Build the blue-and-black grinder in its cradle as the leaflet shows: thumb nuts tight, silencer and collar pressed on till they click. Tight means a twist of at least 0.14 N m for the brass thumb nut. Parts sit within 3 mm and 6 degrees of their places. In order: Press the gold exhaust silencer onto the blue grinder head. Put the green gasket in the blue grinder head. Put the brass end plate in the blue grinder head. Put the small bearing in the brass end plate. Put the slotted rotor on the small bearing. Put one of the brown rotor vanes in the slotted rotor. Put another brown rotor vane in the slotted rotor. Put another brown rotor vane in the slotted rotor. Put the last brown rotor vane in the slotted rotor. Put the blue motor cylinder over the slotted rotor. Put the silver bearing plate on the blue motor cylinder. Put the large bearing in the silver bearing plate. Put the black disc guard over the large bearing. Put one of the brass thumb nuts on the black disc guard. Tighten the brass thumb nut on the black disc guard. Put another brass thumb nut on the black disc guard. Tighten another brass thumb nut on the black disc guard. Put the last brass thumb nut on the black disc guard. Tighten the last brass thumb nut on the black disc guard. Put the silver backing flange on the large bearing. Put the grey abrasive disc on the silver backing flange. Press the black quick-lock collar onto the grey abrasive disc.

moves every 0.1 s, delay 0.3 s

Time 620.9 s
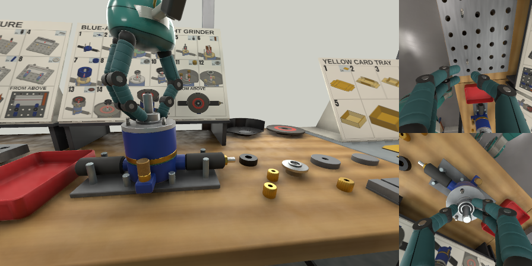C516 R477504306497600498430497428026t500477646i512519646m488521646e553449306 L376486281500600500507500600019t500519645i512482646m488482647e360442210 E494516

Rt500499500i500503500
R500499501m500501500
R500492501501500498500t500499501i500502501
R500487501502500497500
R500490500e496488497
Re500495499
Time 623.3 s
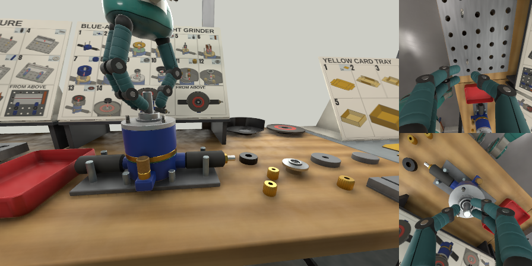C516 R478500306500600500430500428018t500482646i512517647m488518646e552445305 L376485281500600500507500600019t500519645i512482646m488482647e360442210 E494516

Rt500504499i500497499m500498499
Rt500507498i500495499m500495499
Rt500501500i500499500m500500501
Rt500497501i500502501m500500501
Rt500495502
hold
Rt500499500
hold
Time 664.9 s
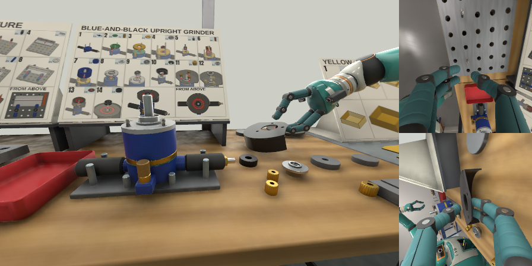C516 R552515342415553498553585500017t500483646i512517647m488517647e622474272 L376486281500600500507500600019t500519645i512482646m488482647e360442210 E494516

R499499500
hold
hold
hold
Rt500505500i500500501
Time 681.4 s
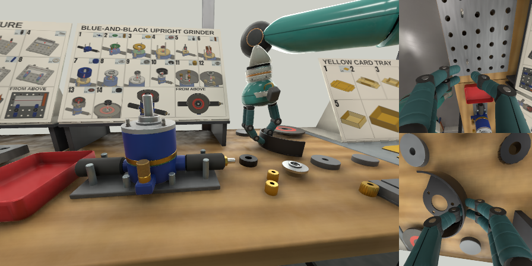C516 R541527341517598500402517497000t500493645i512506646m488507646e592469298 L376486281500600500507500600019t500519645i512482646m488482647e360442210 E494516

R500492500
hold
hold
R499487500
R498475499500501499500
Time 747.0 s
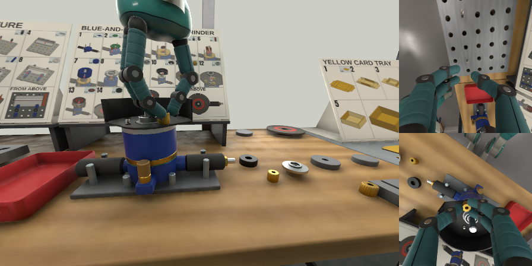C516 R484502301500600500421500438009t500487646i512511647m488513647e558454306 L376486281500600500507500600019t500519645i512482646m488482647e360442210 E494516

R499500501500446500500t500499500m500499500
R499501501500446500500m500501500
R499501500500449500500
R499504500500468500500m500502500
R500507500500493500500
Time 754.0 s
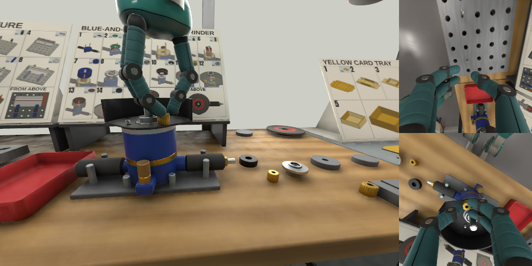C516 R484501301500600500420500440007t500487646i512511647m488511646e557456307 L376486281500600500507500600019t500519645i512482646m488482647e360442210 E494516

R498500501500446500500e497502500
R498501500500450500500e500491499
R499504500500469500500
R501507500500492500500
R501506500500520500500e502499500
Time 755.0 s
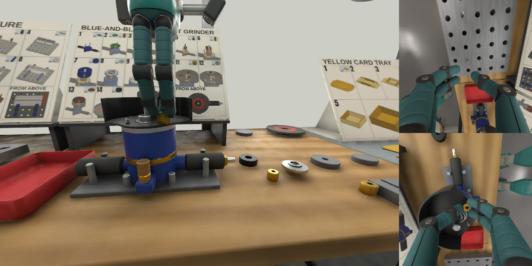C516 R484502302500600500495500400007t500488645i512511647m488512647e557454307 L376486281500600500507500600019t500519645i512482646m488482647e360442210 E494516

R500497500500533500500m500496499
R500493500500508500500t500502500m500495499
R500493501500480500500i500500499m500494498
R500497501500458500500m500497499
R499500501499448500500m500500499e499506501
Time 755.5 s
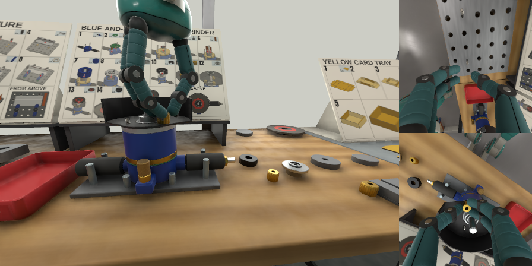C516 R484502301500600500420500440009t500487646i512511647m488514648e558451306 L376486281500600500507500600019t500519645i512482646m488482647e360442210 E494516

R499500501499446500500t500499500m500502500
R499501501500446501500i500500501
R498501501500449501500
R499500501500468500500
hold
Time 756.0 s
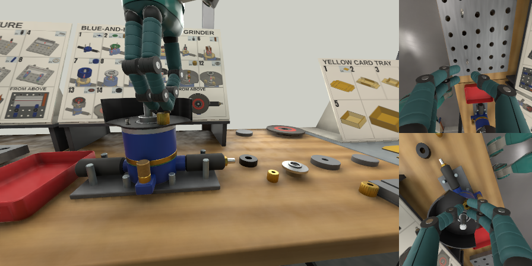C516 R484500302500600500479500402005t500488646i512511646m488510646e557453306 L376486281500600500507500600019t500519645i512482646m488482647e360442210 E494516

hold
hold
R500500500498507500500t500495500i500505500m500505501e501497500
R500499500496512499500
R500499500496510499500
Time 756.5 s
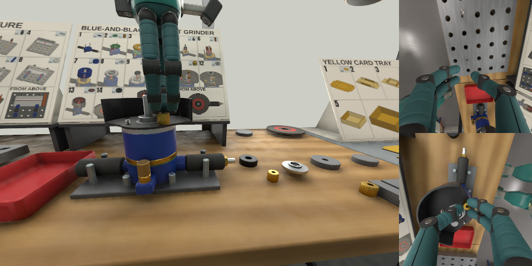C516 R484500302500600500527500404006t500488646i512511647m488511646e557456307 L376486281500600500507500600019t500519645i512482646m488482647e360442210 E494516

R500500500498505499500m500502500
hold
hold
hold
R500504499
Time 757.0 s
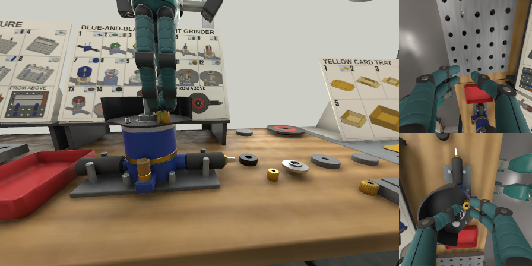C516 R484500302501600495514495401016t500483646i512515647m488515647e556455307 L376486281500600500507500600019t500519645i512482646m488482647e360442210 E494516

R501508499
R501509500
R501508501
R500505500
R500502500
hold
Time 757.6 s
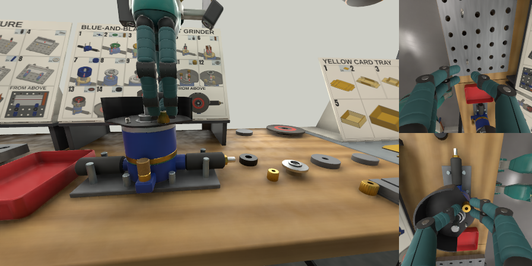C516 R484502302501600495513495401016t500483646i512516647m488516647e557456307 L376486281500600500507500600019t500519645i512482646m488482647e360442210 E494516

hold
Rt500505500i500494500m500494500
hold
Rt500505500i500494500m500499500
R500501500t500501500i500494499
R500501500500506500500t500501499i500498499m500496498
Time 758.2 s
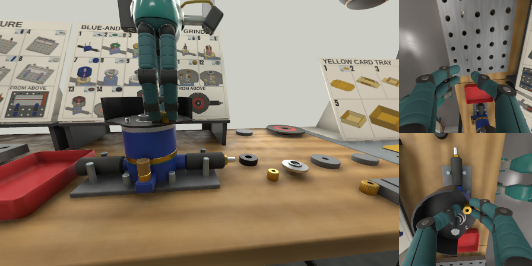C516 R484504302501600495513495401013t500485646i512514647m488515647e557457307 L376486281500600500507500600019t500519645i512482646m488482647e360442210 E494516

R500501500500517500500t500511495i500492496m500488495
R501501500500525500500t500521490i500485493m500480492
R501501500500528500500t500523488i500483492m500479491
R501500499500528500500t500518491i500487494m500482493e505495499
R501500499500528500500i500488495
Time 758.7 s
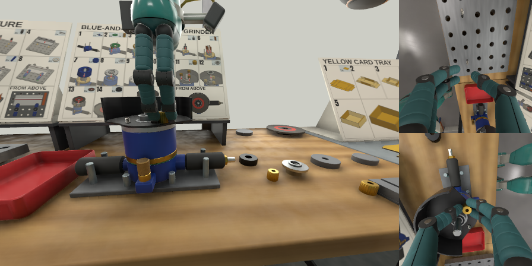C516 R484504302500600495497495400007t500487645i512509646m488514647e557457307 L376486281500600500507500600019t500519645i512482646m488482647e360442210 E494516

R500500499500521500500t500519490i500489495m500481492
R500500500499510500500
hold
R500500500500500500500
hold
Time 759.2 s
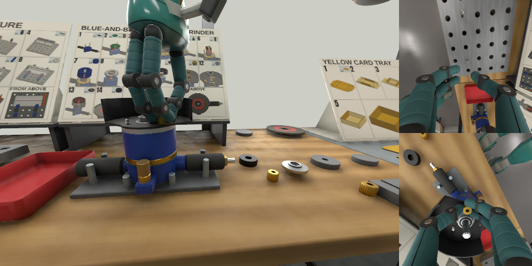C516 R484504302498600496453495412004t500489645i512506645m488513647e559456307 L376486281500600500507500600019t500519645i512482646m488482647e360442210 E494516

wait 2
Rt500515493i500492496m500485494
Rt500505498i500497499m500495498
Rt500499500i500501500m500501500
Rt500498500i500502500m500502500
Rt500497500i500503500m500503500
hold
Rt500498500i500502500
Rt500498500i500502500
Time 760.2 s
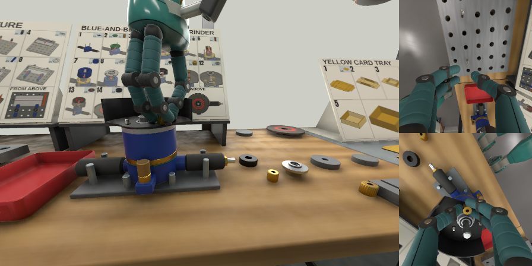C516 R484504302497600495453495412007t500487645i512508646m488515647e560456307 L376486281500600500507500600019t500519645i512482646m488482647e360442210 E494516

R499500500m500499500
R499496500t500498500
R500492500500497500500
R500491501500483500500t500501500i500500499
R499492501500468500500i500501500
R498495501500460500500t500501500i500504500e494499500
R499498501500461500500t500499501i500504501
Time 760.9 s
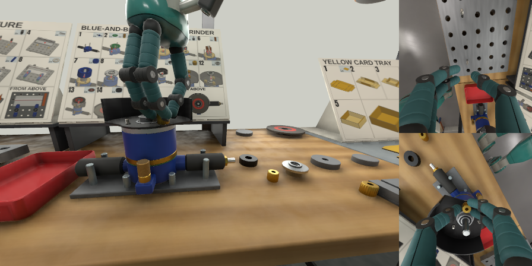C516 R484502301498600495454495411014t500483645i512511646m488517647e559455307 L376486281500600500507500600019t500519645i512482646m488482647e360442210 E494516

R500500500500476500500
R500501500500492500500i500502501
hold
hold
hold
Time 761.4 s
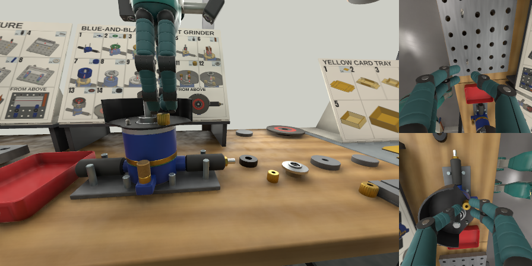C516 R484500302501600495512495401015t500484645i512515646m488516647e557456307 L376487281500600500507500600019t500519645i512482646m488482647e360442210 E494516

R500504500
R499508500
R499510500
R500509500
R500505500
hold
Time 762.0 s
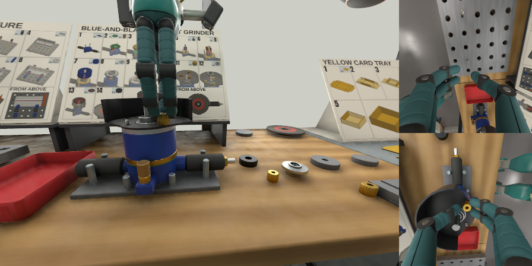C516 R484503302501600495513495401016t500483646i512515647m488516647e557457307 L376486281500600500507500600019t500519645i512482646m488482647e360442210 E494516

hold
Rt500505500i500495500m500494500
hold
Rt500505500i500495500m500497500
Rt500505500i500499500m500500499
Rt500510496i500492497m500490496
Rt500519490i500485493m500482492
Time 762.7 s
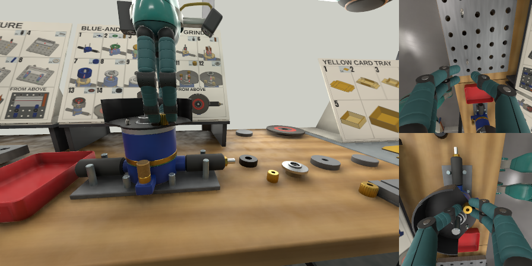C516 R484504302501600495513495401011t500486646i512513647m488515648e557458307 L376486281500600500507500600019t500519645i512482646m488482647e360442210 E494516

Rt500526485i500478489m500475489
hold
R500500499500506500500
R500500499500517500500i500481491
R500500499500525500500
R500500499500527500500
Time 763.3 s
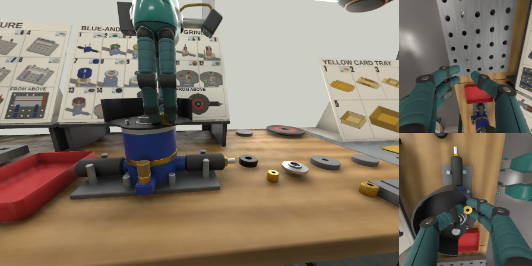C516 R484504302501600495513495401005t500489645i512510646m488513647e557458307 L376486281500600500507500600019t500519645i512482646m488482647e360442210 E494516

R500500499500527500500
R500500499500528500500e504496500
R500500499500522500500
R500500499500510500500
hold
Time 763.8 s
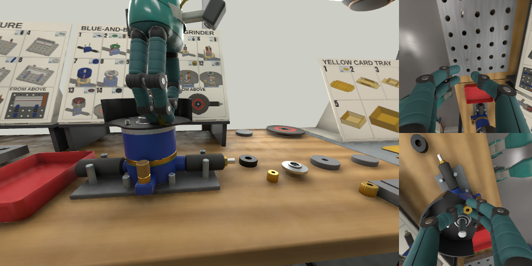C516 R484504302499600495471495404005t500489645i512509646m488512647e558457307 L376486281500600500507500600019t500519645i512482646m488482647e360442210 E494516

hold
R499500500499500500500t500519490i500487494m500482493
Rt500507497i500495498m500494498
Rt500499500i500501500m500501500
Rt500498500i500502500m500502500
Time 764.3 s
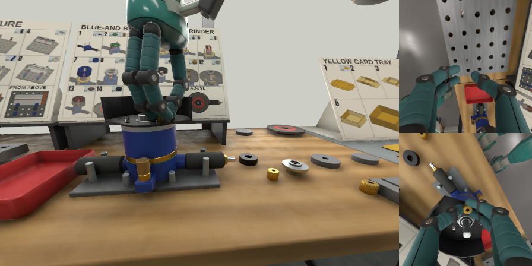C516 R484504302498600496453495412005t500489645i512509646m488512647e559456307 L376486281500600500507500600019t500519645i512482646m488482647e360442210 E494516

Rt500497500i500503500m500503500
Rm500503500
Rt500498500i500502500
Rt500498500
R500500500
R500496500i500501499
R500492500500498500500
R500491501500483500500
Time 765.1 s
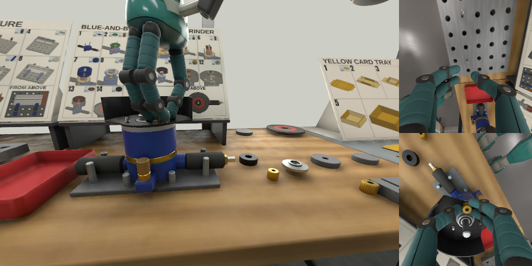C516 R484504302498600495453494412014t500485645i512514646m488517647e559456307 L376486281500600500507500600019t500519645i512482646m488482647e360442210 E494516

R499492501500467500500i500501500m500499499e495496499
R499495500500460500500i500501501
R499499500500462500500i500501501
R500502501500476500500t500499500i500501501
hold
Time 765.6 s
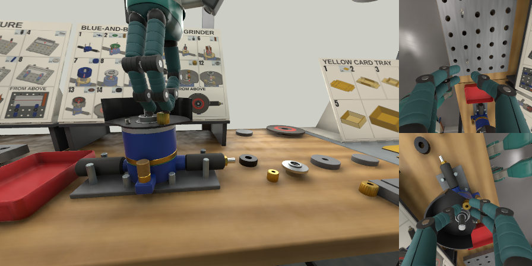C516 R484500302499600495484495401015t500484645i512514645m488516647e558455307 L376486281500600500507500600019t500519645i512482646m488482647e360442210 E494516

hold
R500500500500500500500
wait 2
R500504499
R500507499
R500509499
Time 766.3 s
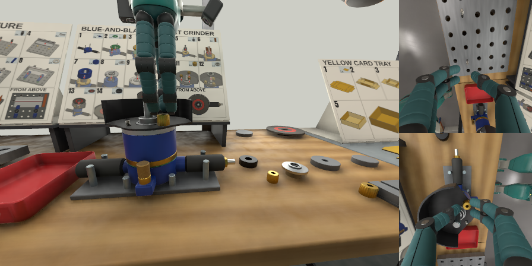C516 R484501302501600495513495401016t500483645i512516647m488516646e556456307 L376487281500600500507500600019t500519645i512482646m488482647e360442210 E494516

R500509499
R500506500
hold
hold
Rt500502501i500496500m500496500
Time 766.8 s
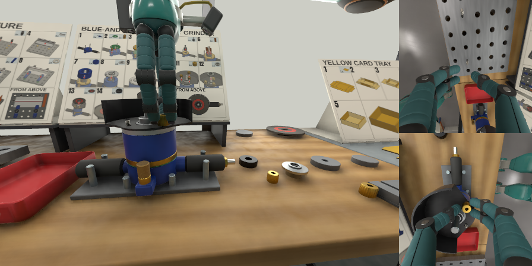C516 R484504301501600495513495401016t500483645i512516647m488516646e556458307 L376487281500600500507500600019t500519645i512482646m488482647e360442210 E494516

Rt500503501i500495500
Rt500503501i500495500m500496500
Rt500504500i500495500m500501500
Rt500505500i500500499m500501500
R500502500t500509496i500492497m500492497
Rt500518491i500485493m500483493
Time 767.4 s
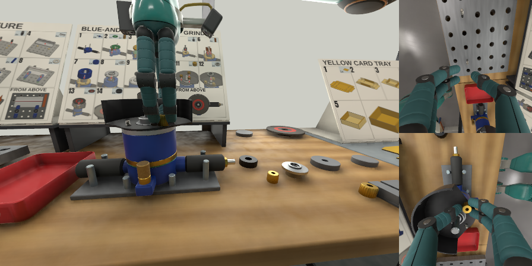C516 R484504302501600495513495401011t500485646i512513647m488514647e557459307 L376487281500600500507500600019t500519645i512482646m488482647e360442210 E494516

Rt500523487i500480491m500479491
R500500499500502500500t500524486i500480490m500479490
R500500499500511500500
R500500499500522500500i500482491
R500500499500527500500
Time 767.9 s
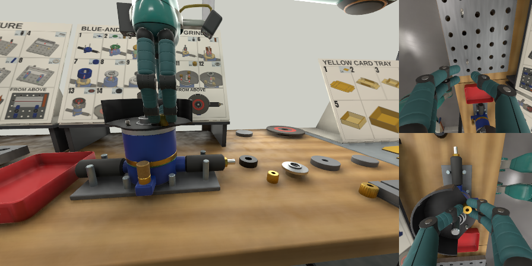C516 R484505302501600495513495401005t500488645i512510646m488512646e556459307 L376487281500600500507500600019t500519645i512482646m488482647e360442210 E494516

R500500499500528500500e505495500
R500500499500528500500
R500500499500526500500
R500500499500516500500
hold
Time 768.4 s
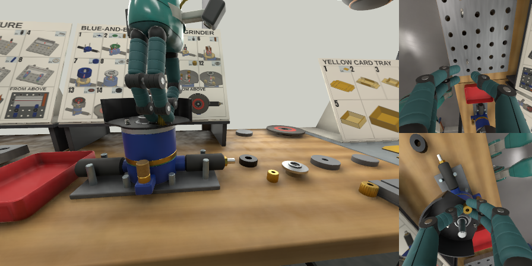C516 R484504302499600495471495405005t500489644i512509646m488512646e558457307 L376486281500600500507500600019t500519645i512482646m488482647e360442210 E494516

hold
Rt500518490i500487494m500484493
Rt500506497i500496498m500494498
Rt500499500i500501500m500501500
Rt500498500i500502500m500502500
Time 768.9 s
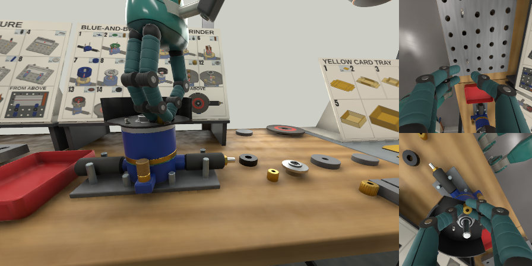C516 R484504302498600496453495412005t500489644i512509645m488512646e559456307 L376486281500600500507500600019t500519645i512482646m488482647e360442210 E494516

Rt500498500i500503500m500503500
Ri500502500
R500499500
R500496500
R500492500500498500500m500499500
R499491501500483500500
R499492501500467500500
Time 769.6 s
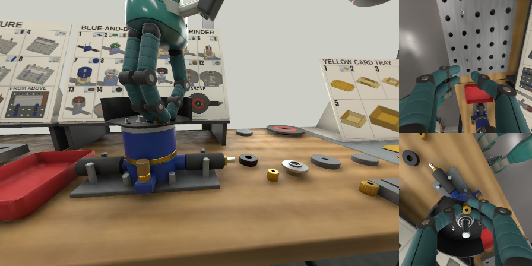C516 R484504301498600495453495412012t500485645i512512646m488515646e559456307 L376486281500600500507500600019t500519645i512482646m488482647e360442210 E494516

R499495501500460500500i500503500m500501500
R499498501500462500500t500499500e495501500
R499500500500476500500i500503501
Rt500498501
hold
